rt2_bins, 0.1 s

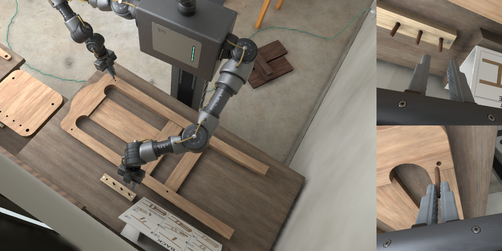R 160 -343 107, 6 34 -94, -99 16 0, 7. L 640 37 125, 34 1 -94, -1 100 0, 26. Base. Camera 881 326 1551, -40 -11 -91, -43 90 7

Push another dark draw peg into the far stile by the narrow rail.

0 127 129 124 129 129 129 254 131 128 121 128 128 128 195 128 128 128
